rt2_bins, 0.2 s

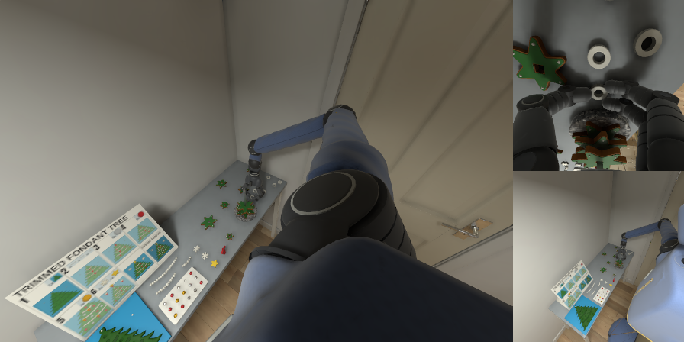R 529 -643 5, -5 21 -98, -98 -19 1, 17, tips 0 -22 158, 15 18 159, -15 17 160. Base. Head -55 43. Camera 101 -79 899, 42 -60 -68, -82 -57 0

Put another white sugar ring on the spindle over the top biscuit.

0 128 128 131 128 128 128 251 128 128 128 128 128 128 128 128 128 128 128 128 128 128
